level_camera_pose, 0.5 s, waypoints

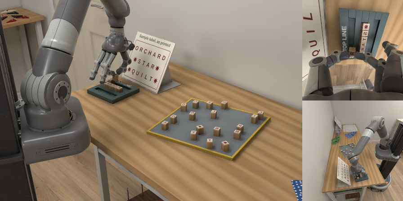R -191 681 1685, -11 99 -11, -70 -16 -69, 11, tips 0 -20 158, 30 94 176, 0 15 160, -30 100 175. Base. Camera 748, -2 44 90, 100 5 0
R452670671489599489430484431011t500500500i500500500m500500500r500500500 B500500500

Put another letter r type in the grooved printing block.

R451675673489599489430484431000t500504497m500493496
